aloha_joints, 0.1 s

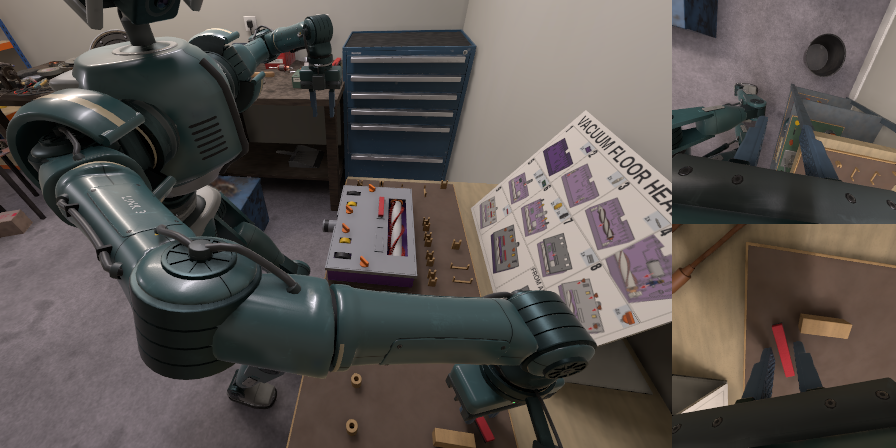R joints 92 39 -111 55 -77 75 -97, 590 -365 32, 0 -1 -100, -94 -34 0, 24. L joints 118 95 -100 140 -78 104 -45, 260 346 165, 0 1 -100, 100 0 0, 40. Torso joints 353. Base. Camera 430 -528 507, -13 74 -66, 99 14 -4
[2.054, 1.666, -1.748, 2.436, -1.370, 1.807, -0.779, 0.36, 1.613, 0.687, -1.940, 0.954, -1.348, 1.315, -1.684, 0.22, 0.353, 0.000, 0.000, 0.000]

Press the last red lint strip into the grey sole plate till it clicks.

[2.053, 1.666, -1.748, 2.436, -1.370, 1.807, -0.779, 0.36, 1.600, 0.683, -1.937, 0.943, -1.346, 1.307, -1.694, 0.00, 0.353, 0.000, 0.000, 0.000]
